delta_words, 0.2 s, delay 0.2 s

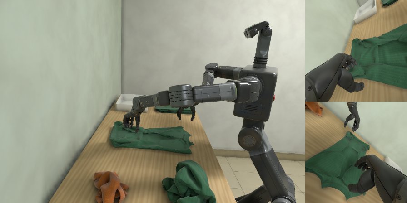R 239 521 1376, -4 100 1, -100 -4 6, 60, tips 15 9 125, 21 84 125, 4 85 125, -13 85 121, -28 87 109. L -86 549 1246, 0 100 1, 51 1 -86, 60, tips 15 -9 124, 21 -84 125, 4 -84 125, -13 -85 122, -27 -87 109. Base. Camera 678, 1 29 96, 100 -5 0

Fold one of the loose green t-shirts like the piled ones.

R left 8 down 23 near 73 ccw 1 open 1t500500500i500500500m500500500r500500500l500501500 L left 17 down 18 away 9 tipnear 1 cw 3 open 1t500501500i500500500m500499500r500499500l500500500 B500500500
